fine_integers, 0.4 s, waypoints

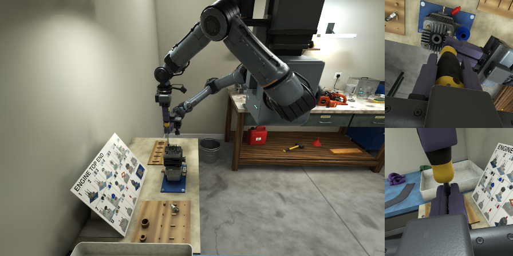R 490 -33 306, 17 98 0, 98 -17 0, 7. L 491 -31 385, 1 0 -100, 4 -100 0, 34. Base. Camera 354 832 772, 1 -89 -46, -100 -1 0
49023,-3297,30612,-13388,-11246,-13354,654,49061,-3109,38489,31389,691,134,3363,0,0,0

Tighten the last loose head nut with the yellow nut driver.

48971,-3286,30585,-13391,-11218,-13390,700,49038,-3088,38509,31469,768,39,4863,16,0,1
